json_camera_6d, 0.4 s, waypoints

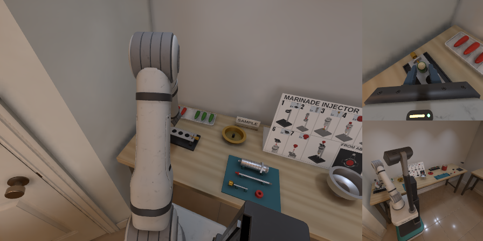R -134 10 899, -41 12 90, 82 -39 42, 31. Base. Head -67 43. Camera 693, 0 -73 -68
{"arm": {"position": [-0.134, 0.010, 0.899], "rotation": [-0.399, -0.915, -0.064, 0.819, -0.387, 0.423], "gripper": 0.031}, "base": [0.000, 0.000, 0.000], "head": [-1.174, 0.751]}

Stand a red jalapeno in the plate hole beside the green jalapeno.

{"arm": {"position": [-0.092, -0.033, 0.892], "rotation": [-0.306, -0.951, 0.038, 0.882, -0.268, 0.386], "gripper": 0.031}, "base": [0.000, 0.000, 0.000], "head": [-1.173, 0.751]}
